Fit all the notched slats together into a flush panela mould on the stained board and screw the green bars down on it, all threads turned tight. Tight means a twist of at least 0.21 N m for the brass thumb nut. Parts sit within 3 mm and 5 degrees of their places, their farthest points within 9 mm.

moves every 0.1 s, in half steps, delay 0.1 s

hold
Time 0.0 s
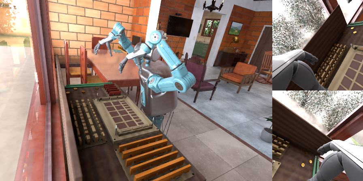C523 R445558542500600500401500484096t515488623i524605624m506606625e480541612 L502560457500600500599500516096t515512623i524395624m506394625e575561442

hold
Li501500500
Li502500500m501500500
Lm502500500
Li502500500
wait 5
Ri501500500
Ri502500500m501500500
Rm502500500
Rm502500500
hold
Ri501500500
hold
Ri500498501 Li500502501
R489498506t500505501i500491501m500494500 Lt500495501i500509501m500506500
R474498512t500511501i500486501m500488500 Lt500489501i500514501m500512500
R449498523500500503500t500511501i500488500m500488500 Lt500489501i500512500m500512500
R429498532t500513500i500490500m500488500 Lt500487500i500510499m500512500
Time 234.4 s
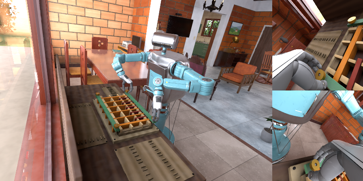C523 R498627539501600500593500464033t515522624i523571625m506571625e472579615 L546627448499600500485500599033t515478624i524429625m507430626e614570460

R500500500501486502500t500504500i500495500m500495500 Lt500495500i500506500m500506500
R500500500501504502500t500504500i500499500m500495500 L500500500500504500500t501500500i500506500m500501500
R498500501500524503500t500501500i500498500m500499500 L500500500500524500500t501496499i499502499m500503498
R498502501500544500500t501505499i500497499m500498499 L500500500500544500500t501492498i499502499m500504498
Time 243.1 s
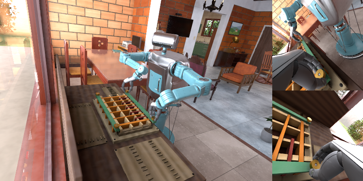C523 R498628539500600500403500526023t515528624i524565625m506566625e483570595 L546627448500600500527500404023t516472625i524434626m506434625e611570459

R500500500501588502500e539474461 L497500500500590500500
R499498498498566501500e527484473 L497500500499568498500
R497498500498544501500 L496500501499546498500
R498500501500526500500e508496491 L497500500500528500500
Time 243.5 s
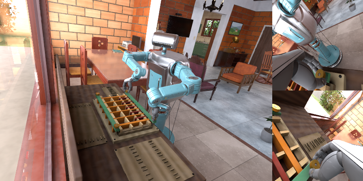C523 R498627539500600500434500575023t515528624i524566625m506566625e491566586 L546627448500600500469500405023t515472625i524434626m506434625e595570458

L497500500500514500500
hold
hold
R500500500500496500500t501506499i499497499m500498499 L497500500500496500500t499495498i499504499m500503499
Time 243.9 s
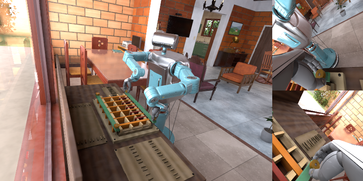C523 R498628539500600500440500580023t515528624i524565625m506565625e492566585 L546627447500600500460500408023t515472625i524434626m506434625e593570459

R500500500500492500500t500501500i500499500m500499500 L497500500500490500500t500499500i500501500m500501500
R500500500500486500500t500499500i500501500m500501500 L497500500500486500500t500501500i500499500m500499500
R500500500500480500500t500499500i500502500m500502500 L497500500500480500500t500501500i500498500m500499500
R498500501500460500500t500498500i500502500m500503500e485504514 L497500500500460500500t500502500i500498500m500498500
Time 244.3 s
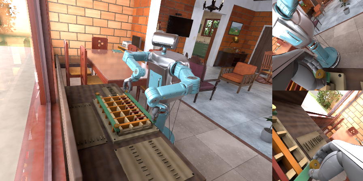C523 R498627539500600500434500575025t516526624i524567625m506566625e492566585 L546627447500600500467500406026t515473625i524433626m506432626e593570459

R497500500500438500500t500497500i500503500m500503500e475506523 L498500501500436500500t500503500i500498500m500498500
R500500500500416500500e466506535 L500500500500416500500t500504500i499495500m500495500
R500500500500402500500t499498500e457506549 L502500499500402500500i499497500m500497500
R501500502500396500500m500502500 L503498500501394502500
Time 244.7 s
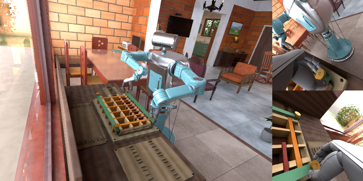C523 R498627539500600500406500534031t516523624i524570625m506569625e487566590 L545627447501600500517500401033t515476625i524429626m506429626e602570458

R501500502500394500500i500501500 L501498502500392503500i500500499
R501500502502394499500 L500498500500394500500i500501499
R498500501502396499500 L500500500500394500500
R498500501500398500500 L501500502501398502500
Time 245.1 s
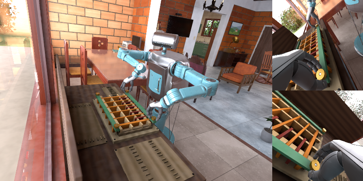C523 R498627539500600500409500458033t515523624i524570625m506571625e477564603 L546627447501600500582499442034t515478625i524429625m506428626e623570462

R498500501499402498500e467492587 L501498502500402503500
R498500501499408498500 L501500502501408502500e549504526
R498500501500414500500 L500500503501414502500
R498502501502418499500e492488546 L498500501500418500500
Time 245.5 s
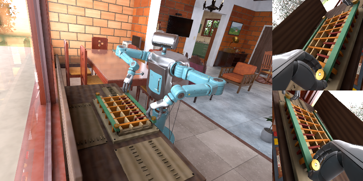C523 R498627539500600500451500413033t515523624i524571625m506571625e470562621 L546627448501600500600499501034t515478625i524429625m506428626e637570468

R497500500502424499500e499486526 L500498500500422500500e504502502
R499500498499428498500 L500500500500426500500
R499502498499430498500 L498502497500428500500
R496498498500430500500 L498500497500430500500
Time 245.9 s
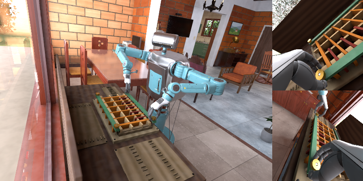C523 R498628540500600500513500401033t515523624i524571625m506571625e469560628 L546627448501600500580499560034t515478625i524429625m506428626e638571469

R499498498500430500500e496554495 L500498500498430501500
R503500498500426500500e499590486 L500500500500426500500
R500502500500414500500e508594467 L498502501500414500500
R500502500500404500500 L497502500500404500500
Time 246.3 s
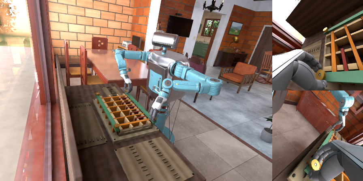C523 R498627539500600500561501421033t515523624i524571625m506571625e469570627 L546627448500600500538500593034t515478625i524429625m506428626e630571465

R500500500500408500500 L499500498500410500500
R502498499500424500500t500504500i499497500m500497500 L500500500500424500500t500496500i500502500m500505499e427494482
R502500499500446500500t500505500i499496500m500495500 L501500502500446500500t500495500i500504500m500506499
R500500500498466501500t500505500i500496500 L500500500500466500500t500495500m500506500
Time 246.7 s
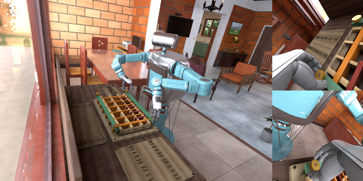C523 R498627539501600500595499470030t515524624i524569625m506570625e473579614 L545627448499600500479500598031t515476625i524430625m506430625e613570460

R498500501500488503500t500504500i500496500m500495500 L500502500502488499500t500495500i500504500m500505500
R500500500501506502500t500499500i500496500m500501500 L498500501502506499500t500500499i500504500m500499500
R500500500500526500500t500501500i499500500m500499500 L500500500500526500500i500504500
R498502501500546500500t500506499i500499500m500498499e482494543 L500500500500548500500t500498499i500499500m500502499
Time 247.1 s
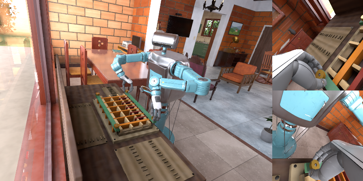C523 R498627539500600500597500475026t515526625i524566625m506567625e474579611 L545627448500600500473500596026t515474624i524434625m506433626e609570459

R498502501500576500500t501510498i499497499m500495499 L500500500500576500500t500493499i500501499m500504499
R498500501501598502500t501507498m500496499 L501500502500596500500t500489498i500502499m500506498
R500500500498598501500t501506498 L503500500498596501500t500488498i499504499m500506499
R500500500498588501500t501507498i499495498m500495498e487458547 L502500499498588501500m500506498
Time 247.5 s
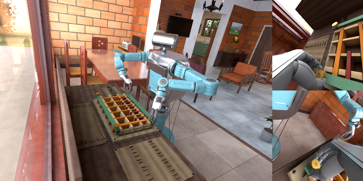C523 R498627539499600501567501426023t515528624i524567625m506567625e470577623 L546627448501600500530500595023t516472624i524435625m506434625e623571462

R500500500499582498500t501508498 L500500497500584500500
R500500500499580498500e498492517 L500500497503582500500i500504499
R501500502500580500500e501522504 L500500497501582502500
R500500500500582500500 L500500497501582502500e521504512
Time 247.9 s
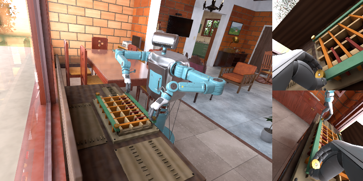C523 R498628539500600500514500401023t515528624i524566625m506566625e468571630 L546627448501600500580499561023t516472624i524435625m506434625e636570468

R499500498500584500500 L500500497501582502500
R499500498500586500500 L499500496501582502500
R500500500500588500500 L499500496500586500500t498490497
R500500500500590500500 L498500497498590501500
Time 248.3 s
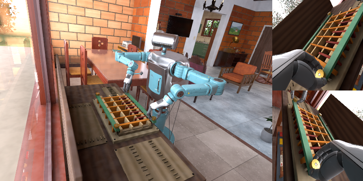C523 R498628539500600500454500411023t515528624i524566625m506566625e469575625 L546627448501600500600499505022t517472624i524435625m506434625e638571469

R499500498500594500500e530510420 L498500497501594502500
R500500497500604500500e539496409 L498500497501602502500
R502500499501610502500e546466404 L498500497501612502500t496490497
R499500498501614502500e551456407 L496500498500614500500
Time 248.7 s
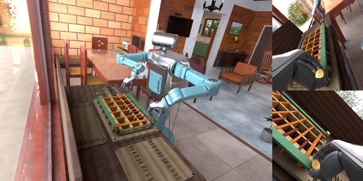C523 R498628539501600500407501464023t515528624i524566625m506566625e475577609 L546627448500600499578499438022t517472624i524435625m506434625e627570464

R499500498501614502500e552476422 L496500498500614500500e388494473
R500500500500614500500e552478432 L494500499500614500500
R500500500500606500500e547468445 L494500499499608498500
R499498498501588502500e541472457 L494500499500590497500
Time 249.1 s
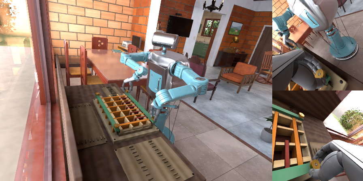C523 R498628539501600500410500544023t515528624i524566625m506566625e485571591 L546627447499600500507500400022t516471624i524434625m506434625e605570459

R499498498500568500500e528482474 L496498501500568497500
R498498501498544501500 L496498501500546500500
R498498501498526501500e507496492 L496500501500528500500t497492498m500507498
hold
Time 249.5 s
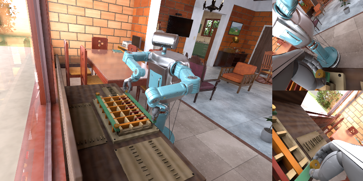C523 R498628539500600500436500577023t515528624i524566625m506566625e492567585 L546627447500600500466500406022t516471624i524434625m506433625e594569459

hold
hold
L500500500
hold
hold
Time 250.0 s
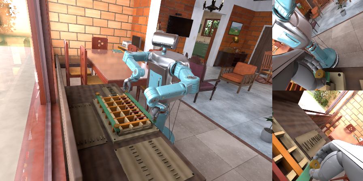C523 R498628539500600500440500580023t515528624i523566625m506566625e492566585 L546627447500600500461500408023t516471624i524434625m506433625e593569459

hold
L500500500
hold
hold
Rt502510498i500497500
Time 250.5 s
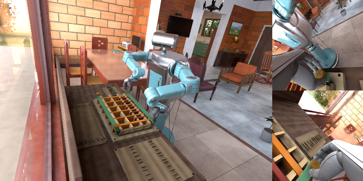C523 R498628539500600500440500580023t515528624i523566625m506565625e492566585 L546627447500600500461500408023t515472624i524435625m506433625e593569459

Rt502508499m500497499 Lt499493498i499503499m500506498
R500500500500498500500t501503500i500499500m500499500 L496500501500498500500t499497500i500501500m500502500
R499500498500492500500t500499500i500500499m500501500 L493500500500494500500t500501500i500499500m500499500
R497500500500488500500i500501500m500501500 L493500500500488500500t500501500i500499500m500499500
R497500500500482500500t500498500i500502500m500502500 L496500501500480500500t500502500i500498500m500498500
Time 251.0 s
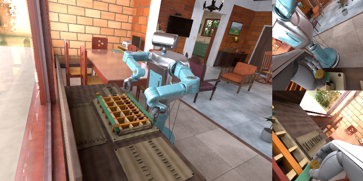C523 R498628539500600500437500578025t515526625i524566625m506567625e492566585 L546627447500600500464500407025t515473624i525433625m506432626e593569459

R500500500502462499500t500498500i500503500m500503500e487502512 L500500500500462500500t500503500i500498500m500498500
R500500500502440499500t500498500 L500500500500440500500t500504500i499498500m500497500
R500500500500418500500i500501500e466506535 L502500499500418500500t500503500
R501500502500402500500e455510551 L502500499500402500500
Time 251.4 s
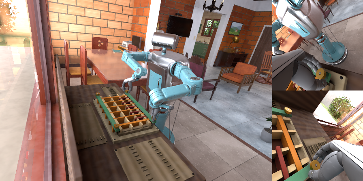C523 R497628539500600500415500552030t515524625i524569625m506569625e489566587 L545627447500600500497500400031t515476624i524430625m506430626e598570458

R501500502500396500500 L503500500500396500500
R500500500500394500500t500499500i500501500m500501500 L501498502500394500500
R500500500500394500500 L501500502501392502500t500501500i500499500
R500500503500396500500m500501500 L500500500500394503500
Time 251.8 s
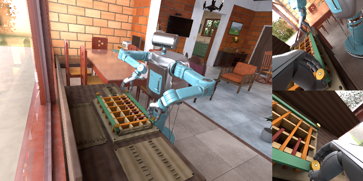C523 R498628539500600500402500478031t515523624i524569625m506570625e480565599 L545627447501600500567499426032t515477624i524430625m506429626e617570460

R500500503502400499500i500501500m500501500 L501500502498398501500
R498500501502404499500 L501498502500404500500
R498500501499410498500e476492575 L500498500501410502500e550504527
R498500501499414498500 L501500502501414502500
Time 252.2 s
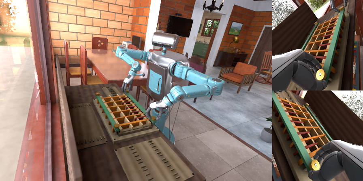C523 R498628539499600500442500418033t515523624i524571625m506571625e472563616 L546627447501600500599499490033t514477624i524429625m506429626e634570467

R500500500502418499500 L500500503501418502500
R497502500502424499500 L498500501500422500500
R497500500499428498500 L499500498500426500500
R497500500499428498500 L499500498498428501500
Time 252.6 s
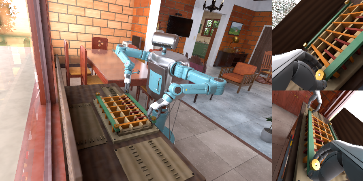C523 R498628540500600501497501400033t515523624i524571625m506571625e469561627 L546627448501600500588499547034t514477624i524429625m506429626e639571469

R498500497500430500500 L499500498498428501500
R499500496500430500500e496548495 L499500498500430500500
R502500499500428500500e497584490 L500500500501428502500
R501500502500416500500e506594471 L498500501500416500500
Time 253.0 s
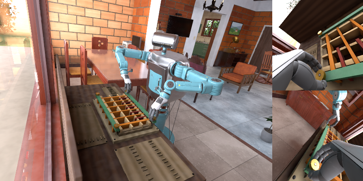C523 R497628539500600500546500411033t515523624i524571625m506571625e469564628 L546627448500600500554500584034t514477624i524429625m506429626e633571466

R500500500500404500500 L498500501500404500500
R499500498500406500500 L499500498500408500500e410498472
R502500499500420500500t500503500i500499501m500498500 L499502498502422499500t501498500i500502500m500503499
R503500500498442501500t500506500i500497501m500495500 L500500500500442500500t501495500i500505500m500506499
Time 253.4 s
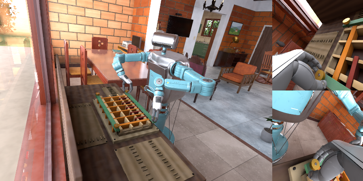C523 R497627539500600500591500458033t515523624i524571625m506571625e471578618 L545627448500600500492500600033t515477624i524429625m506429626e617571461

R500502500500462500500i500496500 L500500503499462498500
Rt500505500i500494500m500495500 Lt500496500i500505500m500505500
R500500500501502502500t500499500i500494500m500499500 L500500500502502499500t500501500i500505500m500499500
R500500500500524503500t500502499i500499499 L500502500502522499500i500505500
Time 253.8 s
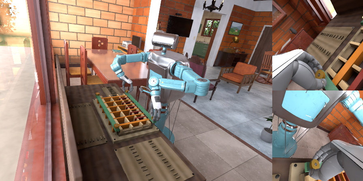C523 R498628539501600500598499479025t515527625i524567626m506567626e474579610 L545627448500600500469500595025t515474624i524434625m507433626e609571459

R498500501498542501500t500507498i499498499m500498499 L500502500500542500500t500498499i500501499m500502499
R498502501500570500500t501511497i499497498m500496498e476490562 L500500500501572502500t500493499i499502499m500505499
R500500500500596500500t501508498 L501500502501596502500
R500500500500598500500i499496499 L503500500498598501500t500493499i499503499
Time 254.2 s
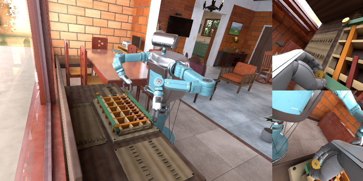C523 R497628539500600501582501443023t515529624i524567625m507566625e471578618 L545627448500600501509499600024t516473624i524436625m507434625e617571460

R500500500499588498500t502508498i499495499 L502500499498590501500
R500500500500584500500t502509498m500496499 L502500499500584500500t499492498i500504499m500504498
R501500502500582500500m500495499e496480518 L502500499500582500500t498491498i500504499m500505498e549504526
R500500500499580498500t501510498e500514507 L500500497501580502500
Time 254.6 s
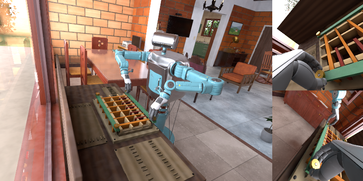C523 R498628539499600501531501405023t515529624i524567625m507566625e468572629 L545628448501600500568499574023t517473624i524436625m507434625e634571467

R502500499499582498500 L502500496501580502500t498491498
R500500497500584500500 L502500496501582502500
R500500497500586500500 L501500494500584500500
R499500498500588500500 L501500494500586500500
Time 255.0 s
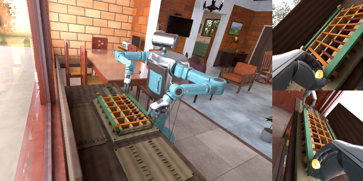C523 R498628539500600500472500404023t514529624i524566625m507566625e469574628 L546628448501600500597499523023t517473624i524436625m507434625e638571469

R499500498500590500500 L498500494501588502500
R499500498501592502500 L498498494501592502500
R500500497501602502500e535504409 L498498494500602503500
R500500497500610500500e543470403 L496500495501610502500t496491498
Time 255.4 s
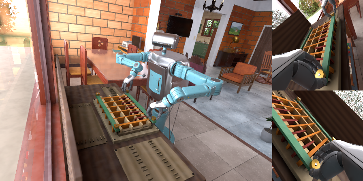C523 R498628539501600500419501442023t514528624i524566625m507566625e472578615 L546628448501600500591499458023t517472624i524435625m507434625e631571466

R498500497501614502500e550450406 L496500495500614500500
R498500497501614502500t503510497e552472416 L495500496500614500500e389494475
R499500498501614502500e552478429 L495500496500614500500
R497500500500610500500e549468441 L493498498500610500500
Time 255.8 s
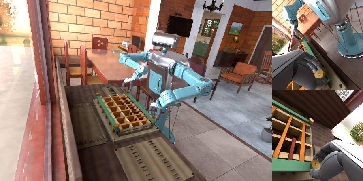C523 R498628539500600500402500521023t514528624i524566625m507566625e482572596 L546628448500600500531500405023t517472624i524435625m507434625e612570459

R497500500500594500500e541468457 L493498498500594500500
R497500500500572500500e530480470 L493500498500572500500t495492497
R497500500500550500500 L494500499500550500500
R497498500499532498500e510494490 L493498500499530498500
